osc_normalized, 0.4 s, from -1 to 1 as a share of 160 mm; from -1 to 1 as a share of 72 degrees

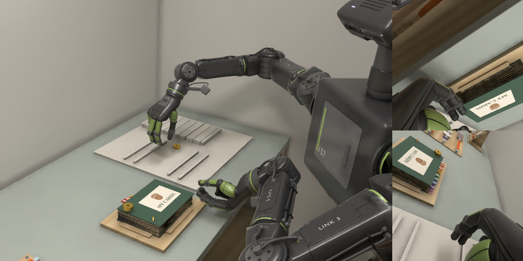R 432 -427 944, 0 1 -100, 79 61 0, 36, tips 15 22 125, 23 72 125, 6 72 125, -10 40 66, -22 39 60. L 359 -143 939, 82 -57 0, 6 10 99, 14, tips 15 -32 124, 24 -61 125, 6 -61 125, -10 -40 66, -22 -40 59. Base. Camera 567 738 1528, -18 -89 -42, -98 17 7

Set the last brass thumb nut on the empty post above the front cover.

[-0.179, -0.462, -0.058, -0.002, -0.012, 0.149, 0.26, 0.000, 0.000, 0.000, 0.000, 0.000, 0.000, 0.000, 0.000, 0.000, 0.000, 0.000, 0.000, 0.000, 0.000, 0.000, 0.000, 0.000, 0.000, 0.000, 0.000, 0.000, 0.70, 0.000, 0.000, 0.000, 0.000, 0.000, 0.000, 0.000, 0.000, 0.000, 0.000, 0.000, 0.000, 0.000, 0.000, 0.000, 0.000, 0.000, 0.000]
